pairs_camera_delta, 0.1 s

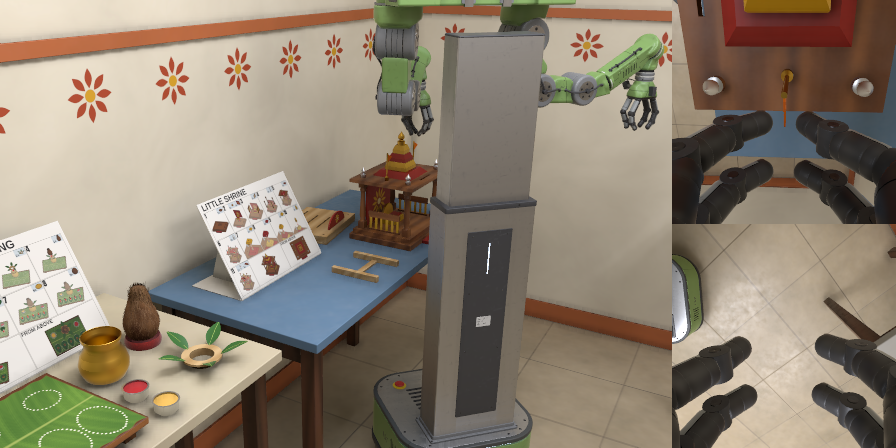R 1020 -336 2365, 0 94 34, 93 -12 34, 40, tips 18 -28 147, 18 28 147, -18 27 147, -18 -27 147. L 294 -335 2526, 3 95 32, -84 -14 52, 14, tips 19 15 146, 18 -15 147, -18 -15 146, -18 15 146. Base. Camera 895, 0 -94 -34

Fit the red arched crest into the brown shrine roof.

R: position x=+0 y=+0 z=+0 rotation rx=-0.1 ry=+0.0 rz=+0.0 grip=-1 thumb thumb_x=+1 thumb_y=+0 thumb_z=+0 index index_x=+0 index_y=+0 index_z=+0 middle middle_x=+0 middle_y=+0 middle_z=+0 ring ring_x=+0 ring_y=+0 ring_z=+0 | L: position x=-19 y=-9 z=-3 grip=+6 thumb thumb_x=+0 thumb_y=+3 thumb_z=+0 index index_x=+0 index_y=-3 index_z=+0 middle middle_x=+0 middle_y=-3 middle_z=+0 ring ring_x=+0 ring_y=+3 ring_z=+0 | base forward=+0 left=+0 turn_left=+0.0
